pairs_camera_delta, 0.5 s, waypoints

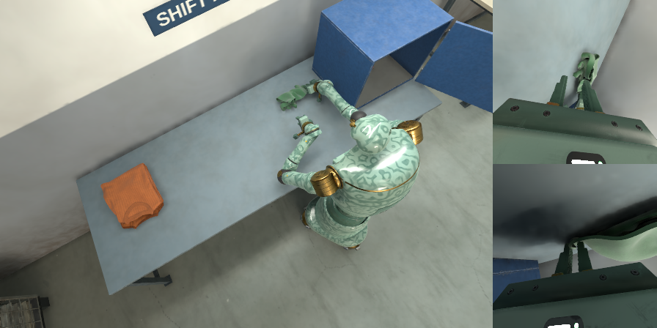R 410 -535 1842, -39 -30 87, -83 51 -20, 11. L 320 -264 1636, -20 -43 88, -39 -79 -47, 29. Base. Camera 1547, -11 -38 -92

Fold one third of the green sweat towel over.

R: position x=-5 y=+6 z=+3 rotation rx=-0.2 ry=+0.7 rz=-0.1 grip=-4 | L: position x=+0 y=+0 z=+1 | base forward=+0 left=+0 turn_left=+0.0
